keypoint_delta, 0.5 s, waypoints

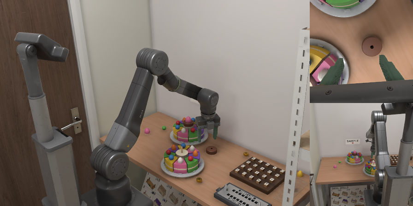R 198 905 1538, -3 100 8, 97 1 25, 70. Base. Camera 999, -3 41 91, 100 7 0

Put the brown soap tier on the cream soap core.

R522540526506503486508501478 B500500500
